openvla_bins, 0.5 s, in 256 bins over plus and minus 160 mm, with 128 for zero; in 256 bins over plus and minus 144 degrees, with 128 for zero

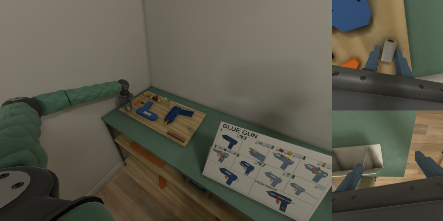R 725 57 408, 0 76 65, 94 22 -26, 110. L -310 -21 1017, 0 76 65, -89 30 -35, 31. Base. Head 20 40. Camera 1479, 0 -76 -65

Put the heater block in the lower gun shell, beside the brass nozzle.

128 128 128 128 128 128 255 128 130 129 128 128 128 40 128 128 128 128 128
